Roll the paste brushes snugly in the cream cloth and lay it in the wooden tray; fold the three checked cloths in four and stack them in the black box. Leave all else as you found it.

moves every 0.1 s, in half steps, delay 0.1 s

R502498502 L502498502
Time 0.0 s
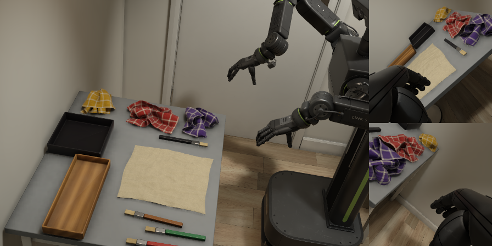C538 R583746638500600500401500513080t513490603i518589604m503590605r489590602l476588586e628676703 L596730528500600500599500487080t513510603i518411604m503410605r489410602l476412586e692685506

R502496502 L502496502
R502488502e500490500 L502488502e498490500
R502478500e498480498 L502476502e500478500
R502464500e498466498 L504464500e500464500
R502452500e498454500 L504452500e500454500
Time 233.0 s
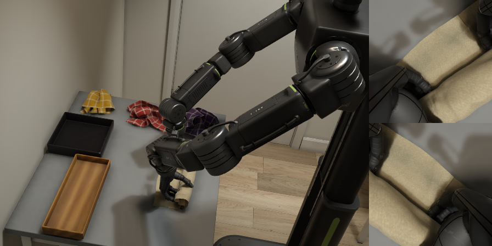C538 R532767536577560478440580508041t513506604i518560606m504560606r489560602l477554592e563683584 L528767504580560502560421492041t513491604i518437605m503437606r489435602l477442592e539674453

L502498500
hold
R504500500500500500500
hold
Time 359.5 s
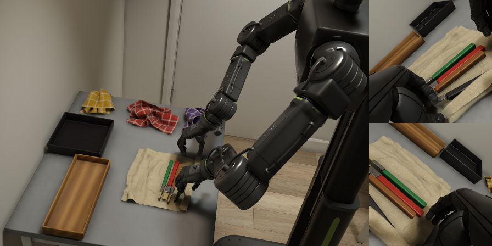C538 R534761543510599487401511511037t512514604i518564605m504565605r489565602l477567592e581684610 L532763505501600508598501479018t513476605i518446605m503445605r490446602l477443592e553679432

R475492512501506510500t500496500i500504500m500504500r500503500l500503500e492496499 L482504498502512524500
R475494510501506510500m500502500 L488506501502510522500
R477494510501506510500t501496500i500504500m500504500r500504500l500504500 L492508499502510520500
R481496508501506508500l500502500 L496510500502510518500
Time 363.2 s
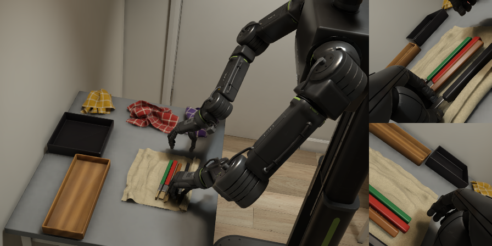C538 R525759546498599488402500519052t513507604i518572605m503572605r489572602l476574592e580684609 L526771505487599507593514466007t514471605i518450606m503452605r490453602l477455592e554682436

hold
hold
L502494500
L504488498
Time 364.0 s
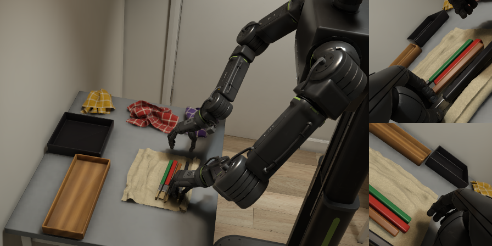C538 R525759546498599488402500519052t513507604i518572605m503572605r489572602l476574592e580684609 L526769505487599507593514466007t514471605i518450606m503452605r490454602l477455592e554682435

L494478501
L490478501
L486480503e484486500
L484484502
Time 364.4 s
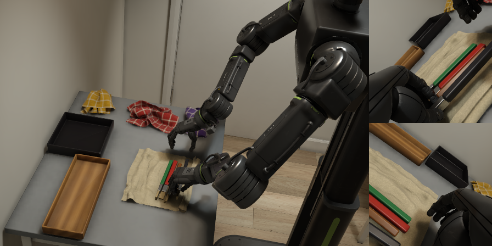C538 R525759546498599488402500519052t513507604i518572605m503572605r489572602l476574592e580684609 L525766505487599507593514466007t514471605i518450606m503452605r490454602l477455592e553680434

L482490502498500496500
L480492504497500494500
L478494504495500489500
L473494505495500489500
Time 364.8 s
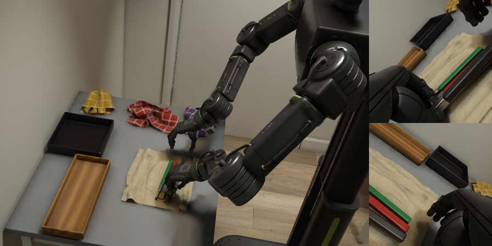C538 R525759546498599488402500519052t513507604i518572605m503572605r489572602l476574592e580684609 L522764506489599506593513465007t514471605i518450606m503452605r490454602l477455592e550678434

L471496505495500487500
L469496505495500489500
L478498504497500492500
hold
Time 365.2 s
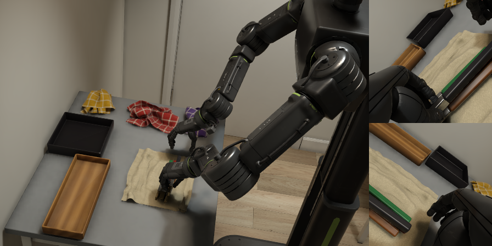C538 R525759546498599488402500519052t513507604i518572605m503572605r489572602l476574592e580684609 L518764507495600503594506465007t514471605i518450606m503452605r490454602l477455592e547676436

hold
hold
hold
L498502500500502500500
L492506499500504500500
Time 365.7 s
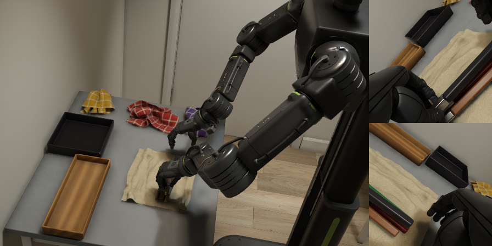C538 R525759546498599488402500519052t513507604i518572605m503572605r489572602l476574592e580684609 L516763507497600503594504465007t514471605i518450606m503452605r490454602l477455592e546675437

L488510499500506500500
L488512497500508500500
L492512499
L494510497
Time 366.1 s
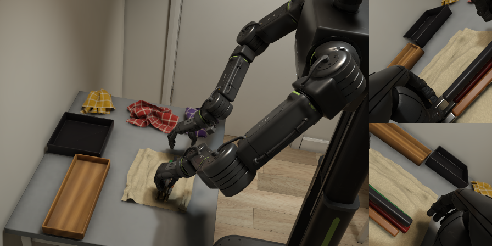C538 R525759546498599488402500519052t513507604i518572605m503572605r489572602l476574592e580684609 L515765507497600503593504463007t514471605i518450606m503452605r490454602l477455592e546675438

L498508500
L500506500
L500506500
L502506500t500487496i499507498m500503499r500502499
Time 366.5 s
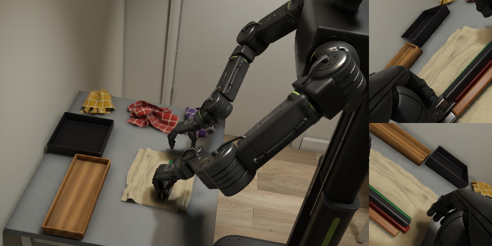C538 R525759546498599488402500519052t513507604i518572605m503572605r489572602l476574592e580684609 L513767506497600503592503461007t514471605i518450606m503452605r490454602l477455592e546676438

Lt500496499i500502499m500501500r500501500
L502502500t500501500i500499500m500499500r500499500l500499500
Lt500501500m500499500r500498500l500498500
Lt500501500i500498500m500498500r500497500l500497500
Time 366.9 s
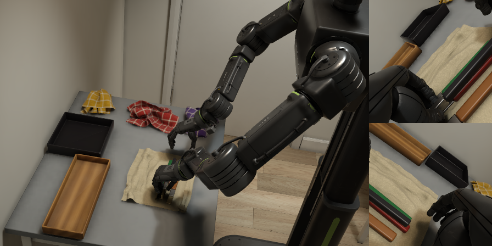C538 R525759546498599488402500519052t513507604i518572605m503572605r489572602l476574592e580684609 L513767507497600503592503461009t515472605i518449606m503451605r489454603l477455592e546676439

Lr500498500l500498500
hold
Lt500501500i500501500r500499500l500499500
Lt499502500i500500499m500498500r500496500l500494500
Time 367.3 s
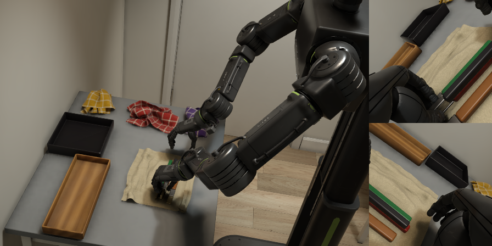C538 R525759546498599488402500519052t513507604i518572605m503572605r489572602l476574592e580684609 L513768507497600503592503461012t515473605i518447606m503449605r490451602l477452592e546676439

Li500499500m500497500r500495500
Lt498502499l500494500
Li500499500
hold
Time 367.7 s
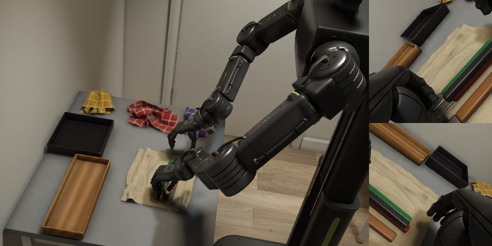C538 R525759546498599488402500519052t513507604i518572605m503572605r489572602l476574592e580684609 L513768507497600503592504461015t514475605i518446606m503447605r489447602l477446592e546676439

hold
Lt500502500i500497500m500497500r500497500l500497500
L502498500t500503500
hold
Lt500501500
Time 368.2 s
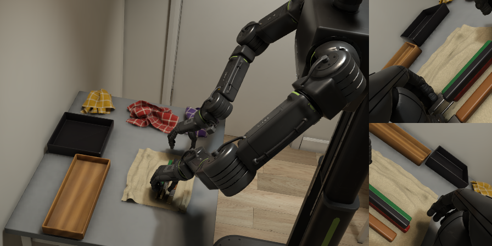C538 R525759546498599488402500519052t513507604i518572605m503572605r489572602l476574592e580684609 L513768507497600503592504461021t512477604i518444605m503444605r489443602l477442592e546676439

Lt500502500i500498500m500498500r500498500l500497500
L502496500t500503500i500497500m500497500r500497500l500496500
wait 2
Lt500502500i500498500m500498500r500498500l500498500
Lt500503500i500497500m500497500r500497500l500497500
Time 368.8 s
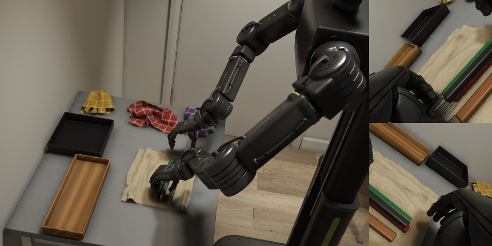C538 R525759546498599488402500519052t513507604i518572605m503572605r489572602l476574592e580684609 L513767507497600503592504461027t512481604i518441605m503441605r489440603l477438592e546676439

L502498500t500503500
hold
Lt500503500i500498500m500498500r500498500l499498500
L502496498t500504500i500496500m500496500r500496500l499497500
Li500497500
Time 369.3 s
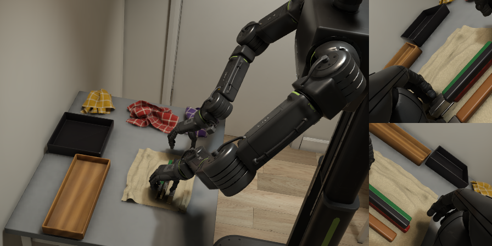C538 R525759546498599488402500519052t513507604i518572605m503572605r489572602l476574592e580684609 L513767507497600503592504461035t512485604i518437605m503437605r489436603l477434592e546676439

hold
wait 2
L502496502500496500500t501503500i500496500m500497500r500497500l500496500e494498503
L504492504500494500500t501502500i500497500m500498500r500498500l500497500e493498505
L505490509500490500500t500506500i500494500m501494500r500494500l501494500e495500508
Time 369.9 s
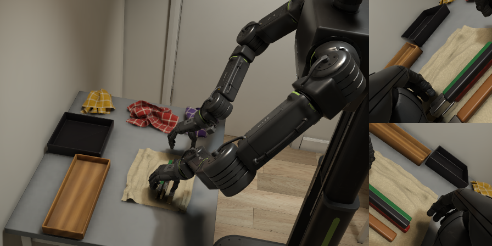C538 R525759546498599488402500519052t513507604i518572605m503572605r489572602l476574592e580684609 L513767506497600503592504461041t512488604i518434605m503433605r489433603l476431592e546676438

L507492511500490500500t500502500i500498500m501498500r500498500l500499500
L509494515500490500500t500505500i500495500m500495500r500495500l501498500
L510496521500490500500t500502500i500498500m500498500r500498500l500499500
L511498527500490500500t500505500i500496500m500496500r500496500l500496499
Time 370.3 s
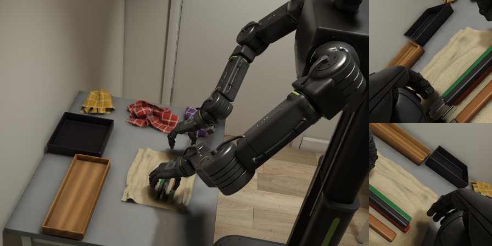C538 R525759546498599488402500519052t513507604i518572605m503572605r489572602l476574592e580684609 L514766508497600503594503466050t513492604i518429606m504429605r489428603l477427592e545676439

L513500533500488500500t500502500i500498500m500498500r500498500l500498499
L513502535500488498500t500504500i500497500m500497500r500497500l500497499
L512502537500490498500
L511504533500490498500t500503500i500497500m500497500r500497499l500497499
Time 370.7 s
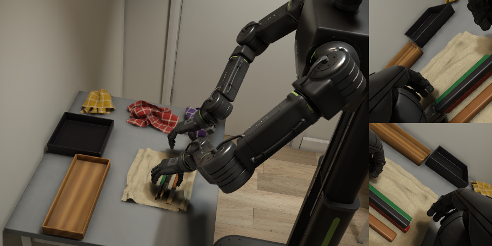C538 R525759546498599488402500519052t513507604i518572605m503572605r489572602l476574592e580684609 L516766513498600503596503472058t513496604i518425606m503425605r489425603l477424591e546679443

L509504527500490500500
L506506519e499508526
L505508511
L503512506
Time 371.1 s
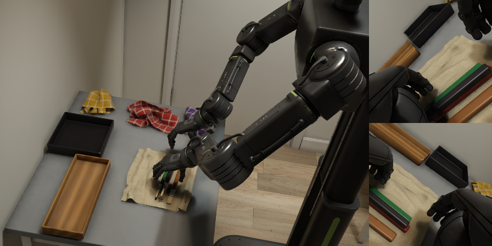C538 R525759546498599488402500519052t513507604i518572605m503572605r489572602l476574592e580684609 L517766517498600503597502477063t512498604i518422606m503422605r489422602l477421590e547681448

L504516504
L502518502
L502518502
L502516502
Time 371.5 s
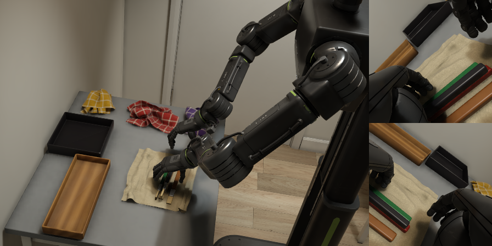C538 R525759546498599488402500519052t513507604i518572605m503572605r489572602l476574592e580684609 L517769518498600503597502478063t512498604i518422606m503422605r489422602l477421590e547682450

L502512502
hold
hold
hold
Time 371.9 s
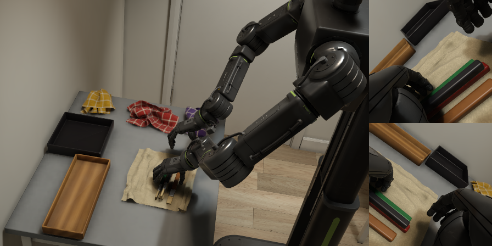C538 R525759546498599488402500519052t513507604i518572605m503572605r489572602l476574592e580684609 L517771519498600503597502478063t512498604i518422606m503422605r489422602l477421590e548683451

Lt500498500i500502500m500502500r500502500l500502501
Lt500496501i500501500m500501500
Lt500491500i500503500m500502499
Lt500499500i500499500m500500499
Lt500496500i500502500m500501500r500503500l500503501
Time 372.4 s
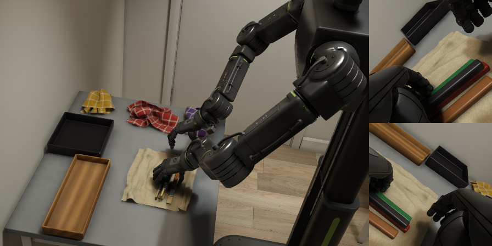C538 R525759546498599488402500519052t513507604i518572605m503572605r489572602l476574592e580684609 L517771519498600503597502478056t513493605i518424606m503424605r489424602l477423591e548683452

Lt500502500m500502501l500502501
Lt500498500i499500500m500501501
Lt500494500i500502500m500502500
L500500500t500499500i500501500m500502500r500503500l500502500
Li500504500m500504500l500503500
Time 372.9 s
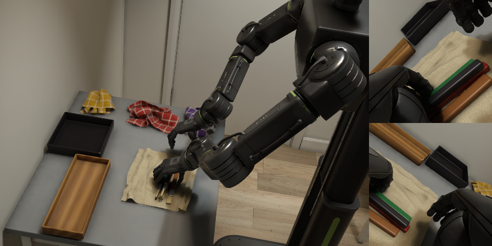C538 R525759546498599488402500519052t513507604i518572605m503572605r489572602l476574592e580684609 L517771519498600503597502478055t513492605i517425606m503425606r489426602l477425592e548683452

Lt500501500i500499500m500501500
Lt500495500i500501500l499499499
Lt500499500i500501500m500502500r500502500l499497499
L500498498t500499500i500504500m500504500r500503500l499499499
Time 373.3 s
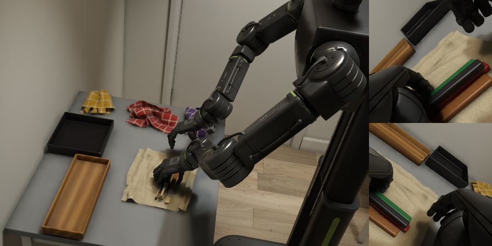C538 R525759546498599488402500519052t513507604i518572605m503572605r489572602l476574592e580684609 L517771519498600503597502478051t512491605i518427606m504428605r489429602l478430593e548683452

Ll499499499
Li500499500m500500499l499499499
Lt500494500i500501500m500501500r500503500l499501498
L500500500t501491499i500503500m500502500
